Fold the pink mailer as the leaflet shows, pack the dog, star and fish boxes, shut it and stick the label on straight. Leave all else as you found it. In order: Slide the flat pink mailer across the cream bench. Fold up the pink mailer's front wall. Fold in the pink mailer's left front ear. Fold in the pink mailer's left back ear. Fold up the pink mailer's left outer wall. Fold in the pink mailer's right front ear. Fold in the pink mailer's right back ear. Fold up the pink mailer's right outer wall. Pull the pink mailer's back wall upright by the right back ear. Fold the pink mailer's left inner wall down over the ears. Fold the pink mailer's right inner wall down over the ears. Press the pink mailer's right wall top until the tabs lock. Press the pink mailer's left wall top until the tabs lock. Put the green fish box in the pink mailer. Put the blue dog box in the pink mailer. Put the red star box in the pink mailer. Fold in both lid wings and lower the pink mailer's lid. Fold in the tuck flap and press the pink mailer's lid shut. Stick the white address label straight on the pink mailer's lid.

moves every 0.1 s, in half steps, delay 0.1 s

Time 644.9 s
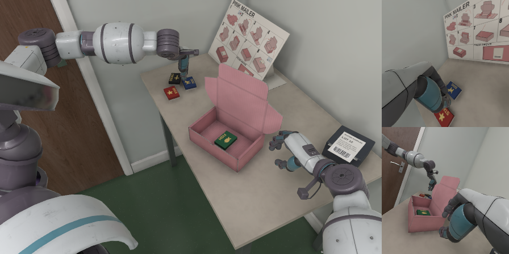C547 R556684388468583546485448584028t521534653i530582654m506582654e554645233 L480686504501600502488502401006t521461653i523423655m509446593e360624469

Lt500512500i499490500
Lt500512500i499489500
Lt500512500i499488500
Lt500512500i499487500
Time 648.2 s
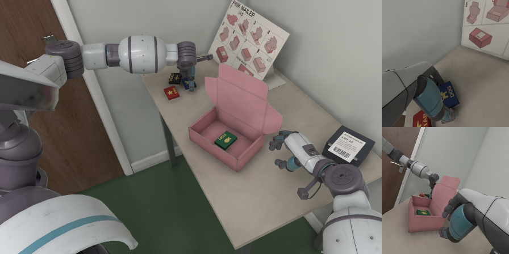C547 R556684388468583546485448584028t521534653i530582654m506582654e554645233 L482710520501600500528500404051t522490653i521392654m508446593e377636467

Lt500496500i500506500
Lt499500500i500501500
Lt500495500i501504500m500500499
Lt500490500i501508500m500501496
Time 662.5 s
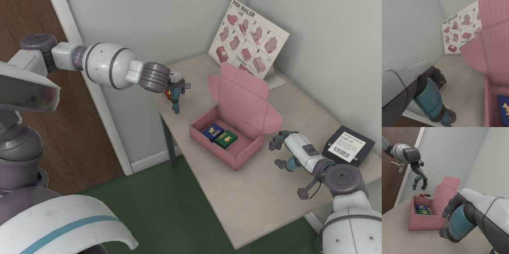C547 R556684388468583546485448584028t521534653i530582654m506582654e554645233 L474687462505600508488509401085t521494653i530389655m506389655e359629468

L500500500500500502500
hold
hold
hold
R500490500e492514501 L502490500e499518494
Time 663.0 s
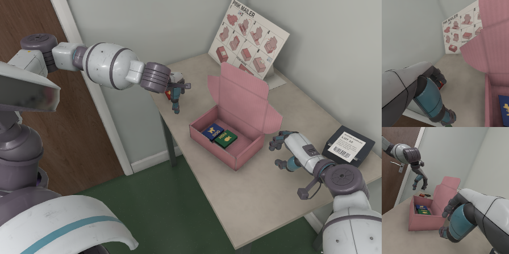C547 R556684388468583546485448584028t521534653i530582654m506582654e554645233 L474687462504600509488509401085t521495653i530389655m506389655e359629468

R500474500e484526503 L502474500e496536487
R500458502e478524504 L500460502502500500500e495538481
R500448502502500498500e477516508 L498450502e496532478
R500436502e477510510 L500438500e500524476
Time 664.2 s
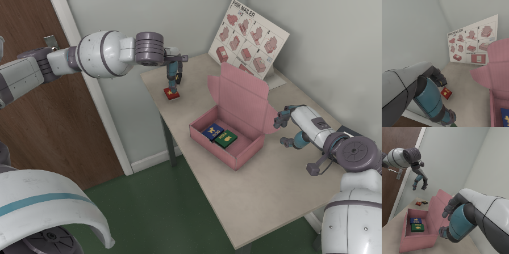C547 R556657389469583547485447583028t521534653i530582654m506582654e542646238 L475659462505599510488510401085t521495653i530389655m506389655e359635457

R500480500e466496518 L500480498e501510457
R498498498498500502500e469510519 L498498498498500502500e503528457
R498508498e478518514 L498510498e505534469
Re491516508 Le504526485
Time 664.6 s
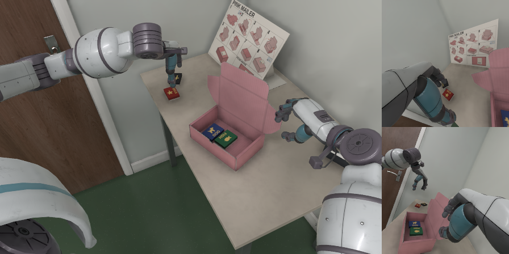C547 R556652388468582547485447583028t521534653i530582654m506582654e536646242 L474654462505599509488510401085t521495653i530389655m506389655e359636449

hold
R500490502500500498500
hold
R504494510503506504500t500496500i500504500m500504500 L497512517500500498500t500503500i500497500m500497500
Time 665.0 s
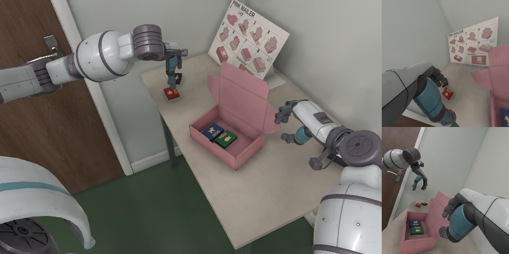C547 R556654388468583546486447584028t521534653i530582654m506582654e535648243 L474656462504600509488509401085t521495653i530389655m506389655e359640447

R515488528510516509500t500492500i500508500m500507500 L491538546499502494500t500506500i500494500m500494500
R519486543514524512500t500489500i500511500m500510500 L487562571497498492500t500507500i500493500m500493500
R519484552514528514500t500488500i500511500m500511500 L485568580497492494500
R519484552516530513500t500488500i500511500m500512500 L486566577498482498500t500503500
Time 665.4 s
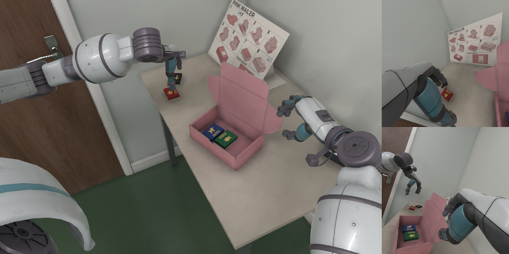C547 R558652393468578553496443582041t521527653i530589654m506589654e533651245 L473663469507599508488508401095t521499653i530384655m506384655e354641446

R522486549518530513500t500488500i500511500m500512500 L488566573498474502500e511512494
R524488547518530511500t501489500i500511500m500511500 L489566571497468505500e526512496
R522486547518530511500t501492500i500509500m500508500 L489566571497468507500e534514494
R516488538515524508500i500505500 L488568573497470505500e533514492
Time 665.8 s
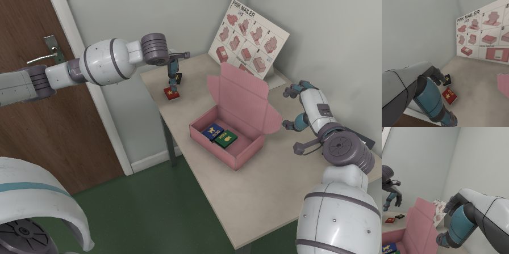C547 R563649404474569568518435573069t521513653i530603654m506603654e530656249 L470677485504600505505505400100t521502653i530382655m506382655e355644444

R507494519 L484568576499472504500e529514493
Rt500499500 L484568576498474502500e531512493
L486568573498474502500e536512494
L489552557498478502500e530506495
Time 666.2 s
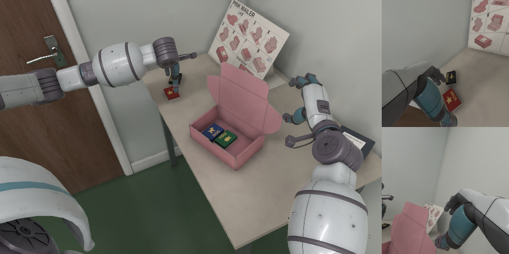C547 R565647410479563574528431567078t522509653i530607654m506607654e528659251 L467692500500600503524503403100t521502653i530382655m506382655e362647443

L493526530
L499504508
hold
hold
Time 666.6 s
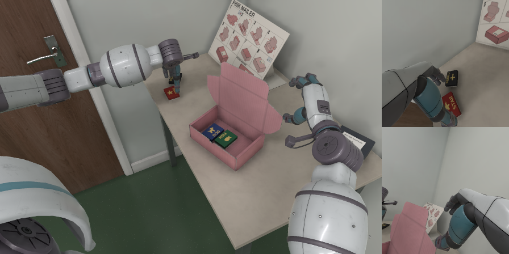C547 R565647410479563575528431567079t521508653i530607654m506607654e528659251 L466698508499600501534502406100t521502653i530382655m506382655e366647442

hold
hold
R502500502
R502500502
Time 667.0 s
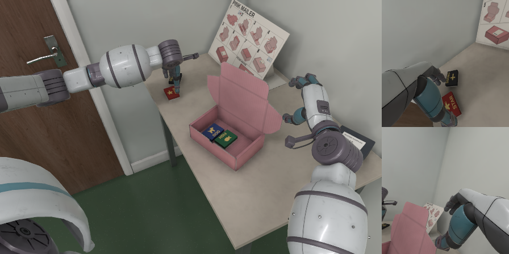C547 R565647410479563575528431567079t521508653i530607654m506607654e528659251 L466699508499600502534502406100t521502653i530382655m506382655e366648442

hold
hold
L487512484500494500500t500497500i500502500m500501500
L475526470500490500500t500495500i500505500m500505500
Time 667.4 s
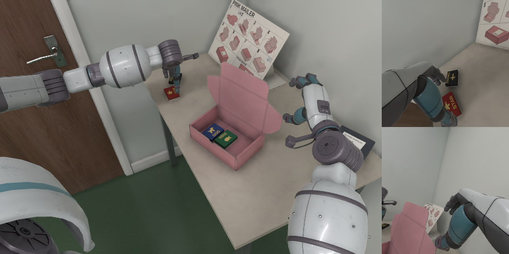C547 R565647410479563575528431567079t521508653i530607654m506607654e528659251 L466699507499600502534502406100t521502653i530382655m506382655e366648442

L480534475
L492528491t500496501i500502501m500501500
L500528500t500499500i500501500m500501500
L500532502
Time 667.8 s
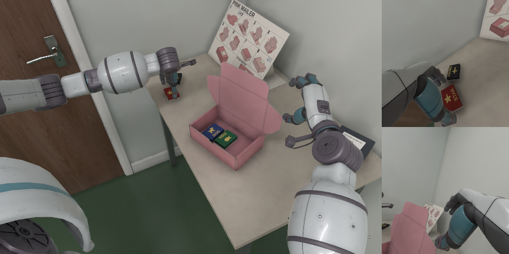C547 R565647410479563575528431566079t521508653i530607654m506607654e528659251 L462704503499600502538502407091t521497653i530387655m506386655e363651440

L500530502
L500526500
hold
L500506500
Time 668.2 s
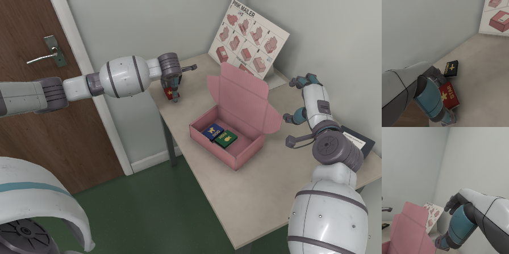C547 R565647410479563575528431567079t521508653i530607654m506607654e528659251 L462710504499600502538502407090t521497653i530387655m506386655e364653439

hold
L500500500t500496500i500504500m500503500
Lt500494500i500505500m500505500
Li500505500m500505500
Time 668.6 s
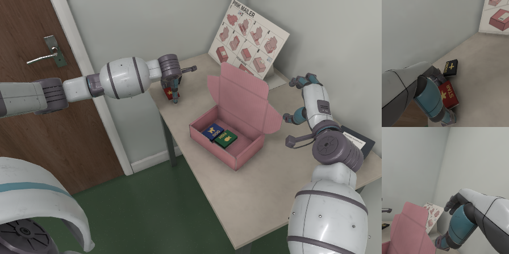C547 R565647410479563575528431567079t521508653i530607654m506607654e528659251 L462711503499600502538502407089t521497653i530388655m506387655e364653438

Lt500495500i500505500m500505500
Lt500495500i500505500m500505500
Lt500495500i500505500m500505500
Lt500495500i500505500m500505500
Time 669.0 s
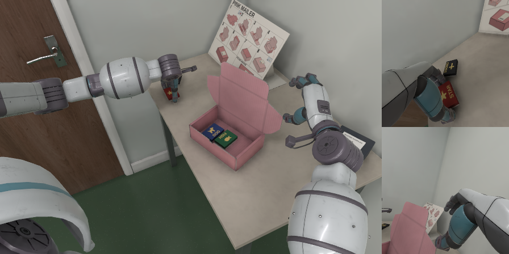C547 R565647410479563575528431567079t521508653i530607654m506607654e528659251 L462711503499600502538502407076t522490653i530395655m506393655e364653438

Lt500500501i499500500m500505500
Lt500497500i500502500m500501500
Lt500491500i500505500m500501500
Lt501485499i500508500m500502499
Lt501485499i500509500m500504499
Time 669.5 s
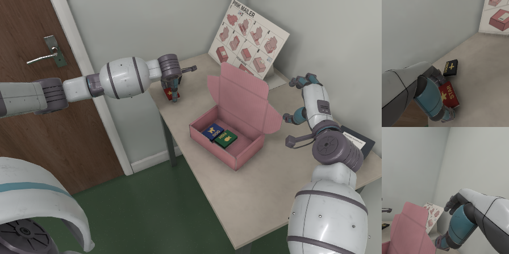C547 R565647410479563575528431567079t521508653i530607654m506607654e528659251 L462711503499600502538502407071t521488653i530397655m506396655e364653438

Lt501485499i500510499m500506499
Lt501485499
hold
hold
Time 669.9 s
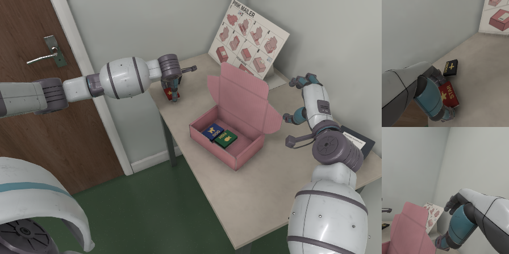C547 R565647410479563575528431567079t521508653i530607654m506607654e528659251 L462711503499600502538502407070t522487653i530398654m506397655e364653438

L500492500
L500480500
L500462500e496484511
L500454500e496482513
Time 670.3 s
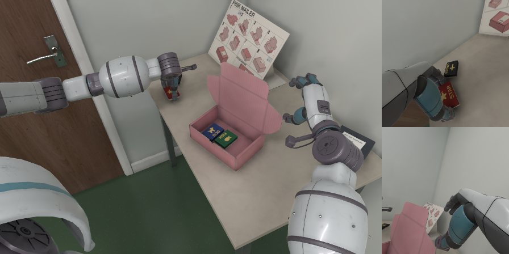C547 R565647410479563575528431567079t521508653i530607654m506607654e528659251 L462708503499600502538502407070t522487653i530398654m506397655e363653439

L500466502e497488509
L500490500e498498502
L500500500
hold
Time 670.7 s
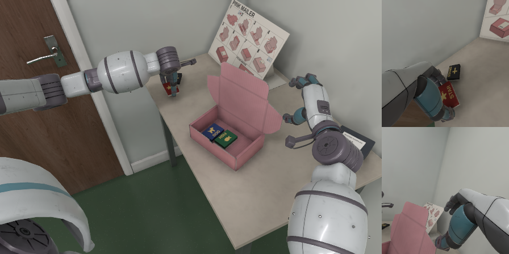C547 R565647410479563575528431567079t521508653i530607654m506607654e528659251 L462703503499600502538502407070t522487653i530398654m506397655e363650440

L501494494500502500500
L511470466500514498500
L522442436500530498500
L533432418500538498500e473484509
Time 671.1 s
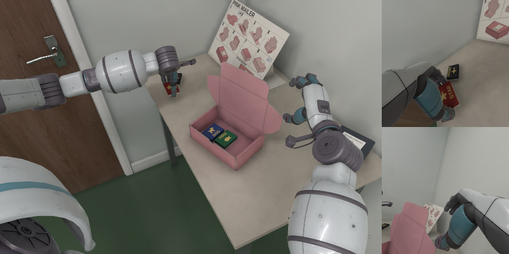C547 R565647410479563575528431567079t521508653i530607654m506607654e528659251 L464699499500600502531502405070t522487653i530398654m506397655e361650441

L540440410500538500500e483484509
L547450407498538500500e499490506
L553458406496538501500e509496505
L558464407496536501500e521500503
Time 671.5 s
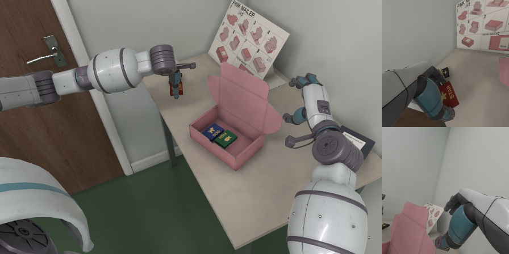C547 R565647410479563575528431566079t521508653i530607654m506607654e528659251 L472687481500600502505502400070t522487653i530398654m506397655e358648442

L559470405498534500500e528502499
L561476403498534500500e534506496
L563482402498532500500e540508495
L566490406498532500500e545510492
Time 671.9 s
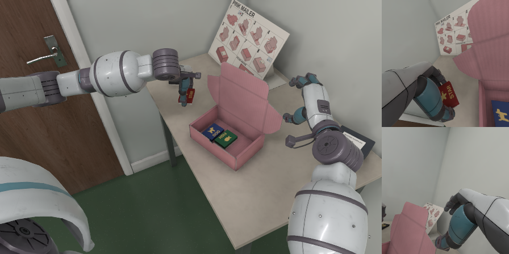C547 R565647410479563575528431566079t521508653i530607654m506607654e528659251 L484681461500600502480502402070t522487653i530398654m506397655e363648442

L568494408498532500500e549510490
L570498409498530500500e553510489
L570504409498530500500e557512487
L575508413498530500500e560512484
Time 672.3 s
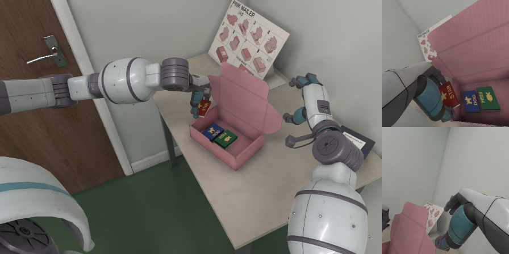C547 R565647410479563575528431567079t521508653i530607654m506607654e528659251 L498680441500600501459501409070t522487653i530398654m506397655e374650440

L580512418498530498500e562510482
L583520423498532498500e563508479
L586526431498532500500e563508477
L592532442500530500500e567506477
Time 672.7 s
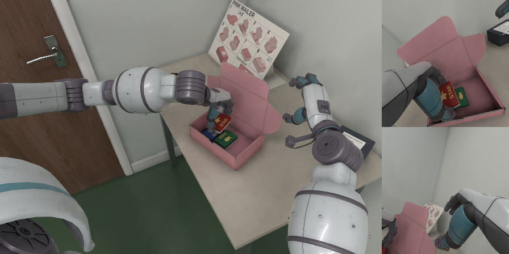C547 R565647410479563575528431567079t521508653i530607654m506607654e528659251 L514683425500600500439500420070t522487653i530398654m506397655e387652436

L590536455500528498500e561504476
L559526476500518498500e536502484
L521508494
hold
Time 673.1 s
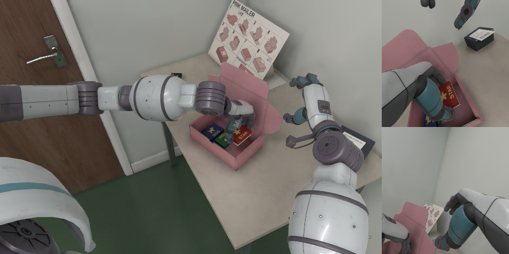C547 R566647410479563575528431566079t521508653i530607654m506607654e528659251 L529689416499600501427500431070t522487653i530398654m506397655e399652432

hold
hold
hold
L502500500e500512490
